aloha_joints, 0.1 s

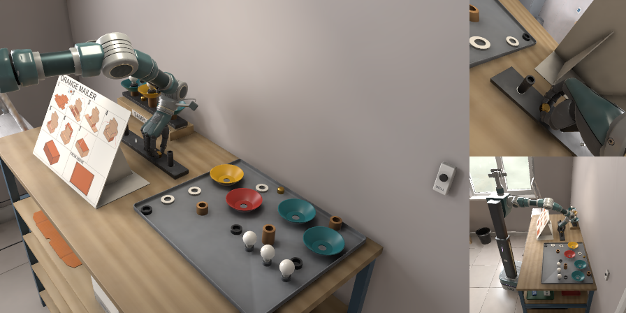R joints 25 95 -75 57 -45 90 10, 156 -635 37, -1 1 -100, -46 89 1, 13, tips 15 33 124, 23 62 125, 6 60 125, -10 40 59, -21 40 53. Torso joints 788. Base. Camera -1071 -282 787, 76 -40 -52, -45 -89 3
[0.435, 1.653, -1.316, 0.993, -0.791, 1.562, 0.179, 0.14, 0.015, 0.033, 0.124, 0.023, 0.062, 0.125, 0.006, 0.060, 0.125, -0.010, 0.040, 0.059, -0.021, 0.040, 0.053, 0.788, 0.000, 0.000, 0.000]

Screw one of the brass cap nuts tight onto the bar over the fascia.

[0.375, 1.679, -1.426, 0.934, -0.397, 1.476, 0.387, 0.01, 0.017, 0.050, 0.118, 0.022, 0.054, 0.122, 0.005, 0.053, 0.122, -0.010, 0.041, 0.058, -0.021, 0.041, 0.052, 0.788, 0.000, 0.000, 0.001]
